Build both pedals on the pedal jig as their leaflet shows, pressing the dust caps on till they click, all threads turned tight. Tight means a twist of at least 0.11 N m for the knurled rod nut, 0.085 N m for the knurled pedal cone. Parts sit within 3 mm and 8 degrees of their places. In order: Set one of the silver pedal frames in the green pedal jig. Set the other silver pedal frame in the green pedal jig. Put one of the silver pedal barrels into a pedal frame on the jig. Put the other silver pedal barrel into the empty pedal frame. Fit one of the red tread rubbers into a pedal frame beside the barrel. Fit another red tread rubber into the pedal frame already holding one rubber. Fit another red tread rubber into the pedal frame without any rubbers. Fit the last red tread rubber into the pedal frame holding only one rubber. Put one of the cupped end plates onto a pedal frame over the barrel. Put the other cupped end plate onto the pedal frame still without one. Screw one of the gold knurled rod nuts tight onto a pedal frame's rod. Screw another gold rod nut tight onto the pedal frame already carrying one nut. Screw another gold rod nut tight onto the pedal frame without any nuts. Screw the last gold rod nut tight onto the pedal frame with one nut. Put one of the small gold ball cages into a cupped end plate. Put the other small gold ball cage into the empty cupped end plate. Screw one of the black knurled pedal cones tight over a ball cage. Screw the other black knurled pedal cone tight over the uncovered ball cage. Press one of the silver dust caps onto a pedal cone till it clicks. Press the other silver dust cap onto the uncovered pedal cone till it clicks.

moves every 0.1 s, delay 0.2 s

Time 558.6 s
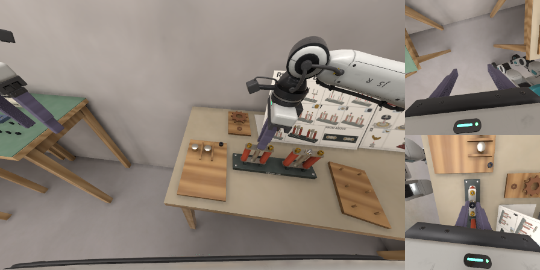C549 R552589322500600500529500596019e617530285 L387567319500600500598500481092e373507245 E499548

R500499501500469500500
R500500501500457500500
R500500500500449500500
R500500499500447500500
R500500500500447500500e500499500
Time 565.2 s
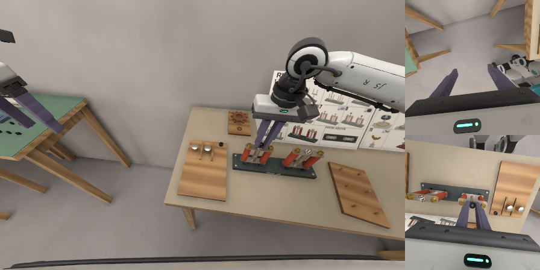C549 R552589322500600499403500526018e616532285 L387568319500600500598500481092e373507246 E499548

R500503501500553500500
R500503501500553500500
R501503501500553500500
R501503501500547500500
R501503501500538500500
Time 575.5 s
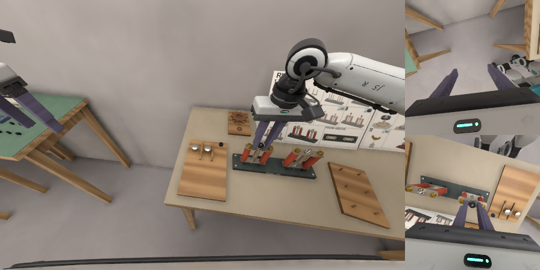C549 R552590322500600500400500493027e616533285 L387568319500600500598500481092e373506245 E499548

R500500500500448500500
R500500500500448500500
R500500500499449500500e501498500
R500500500499454500500
R500500500500463500500
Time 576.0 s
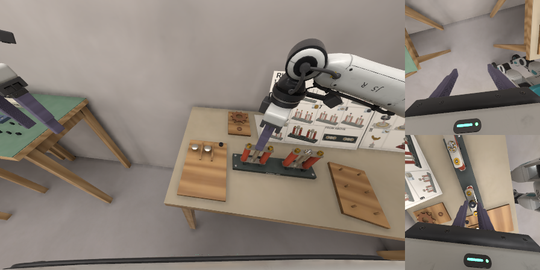C549 R552590322500600500452500412027e616534285 L387568319500600500598500481092e373506245 E499548

R500500500500479500500
R501500500500493500500
hold
hold
R500500500500501500473
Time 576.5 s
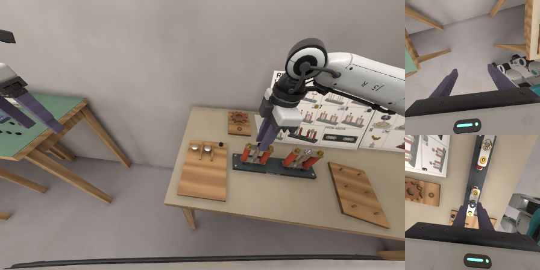C549 R552589322500600500496500400027e616534285 L387568319500600500598500481092e373506245 E499548

hold
R500500500500500500500
hold
hold
hold
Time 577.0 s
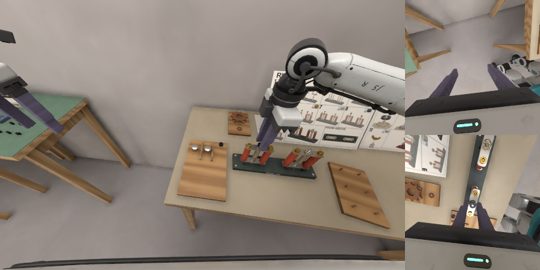C549 R552589322500600500495500400022e616534285 L387568319500600500598500481092e373506245 E499548

R500500500500503500500
R500501500500516500500
R500502500500530500500
R500503500500542500500
R500503501500549500500
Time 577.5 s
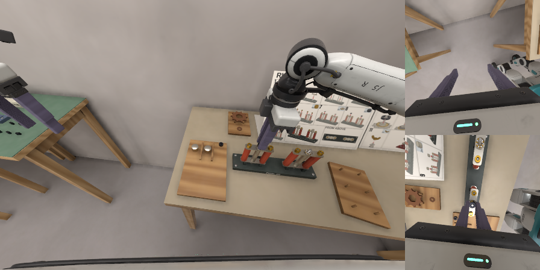C549 R552589322500600500478500402018e616534285 L387568319500600500598500481092e373506245 E499548

R500503501500552500500
R500503501500553500500e501498500
R500503501500553500500
R500503501501553500500
R500503501501553500500
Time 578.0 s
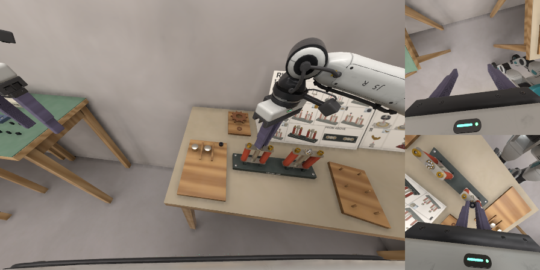C549 R552589322500600499408500461018e616533285 L387568319500600500598500481092e373506246 E499548

R500503501500553500500
R500503500500553500500
R500502500500553500500e500498501
R500502500500553500500
R499501500500553500500
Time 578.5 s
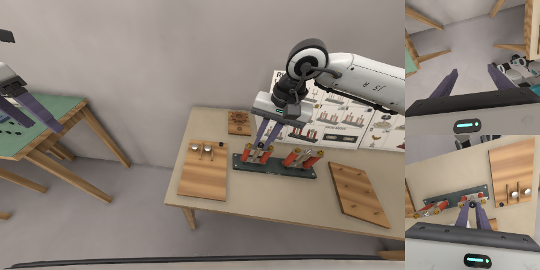C549 R552590322500600500418500557019e616533285 L387567319500600500598500481092e373506245 E499548

R499501500500553500500
R500501500500552500500e501498500
R500501501500546500500
R500500501500537500500
R500500501500522500500
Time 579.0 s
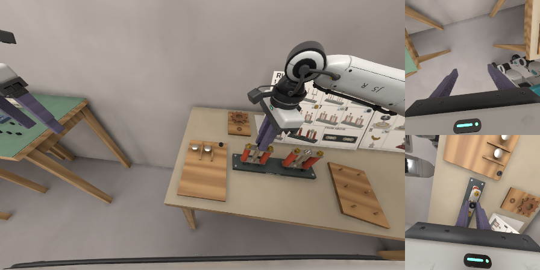C549 R552591322500600500510500599019e616533285 L387568319500600500598500481092e373506245 E499548

R500500501500508500500
hold
hold
R500500501501500500511
hold
hold
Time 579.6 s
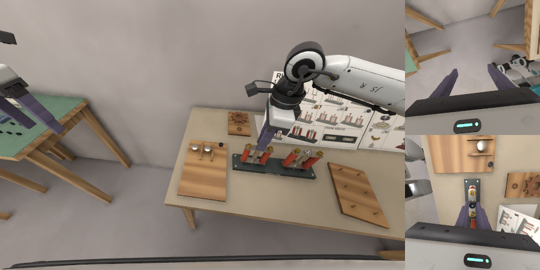C549 R552591322500600500529500596019e616533285 L387568319500600500598500481092e373506245 E499548

hold
R500494499
R500483499500498500500
R497476502500490500500
R494476505500476500500
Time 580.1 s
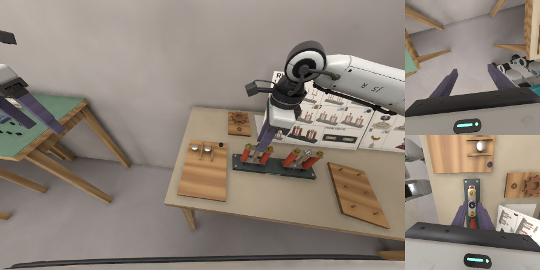C549 R552590322500600500529499596030e616533285 L387568319500600500598500481092e373506245 E499548

R490483507500464500500
R487493509499456500500
R484501513499452500500e485499512
R482508515500451500500e484501512
R481513515501451500500
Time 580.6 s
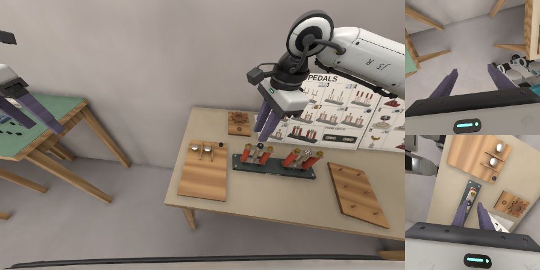C549 R547580326500600500469500595030e610529291 L387568319500600500598500481092e373507245 E499548

R481517515501451500500
R481519515501451500500
R482520514500451500500
R482520514500451500500
R483522514501450500500
